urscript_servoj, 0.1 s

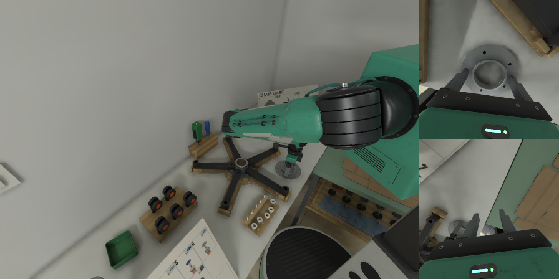R joints 73 47 -107 115 -115 69 102, 452 -208 167, 0 0 -100, -45 -89 0, 47. L joints 58 18 -113 96 52 -65 137, 395 25 21, 0 0 -100, 68 -73 0, 95. Torso joints 809. Base. Camera -168 610 852, 74 -19 -65, -30 -95 -5
servoj([1.2665, 0.8272, -1.8733, 2.0124, -2.0093, 1.2050, 1.7725]) # right
rq_move(146) # right
servoj([1.0184, 0.3120, -1.9750, 1.6788, 0.9147, -1.1333, 2.3848]) # left
rq_move(35) # left
set_torso([0.809])
set_base([0.000, 0.000, 0.0000])

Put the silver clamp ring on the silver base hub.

servoj([1.0187, 0.3124, -1.9750, 1.6797, 0.9154, -1.1337, 2.3849]) # left
rq_move(127) # left
set_base([0.000, 0.000, -0.0007])
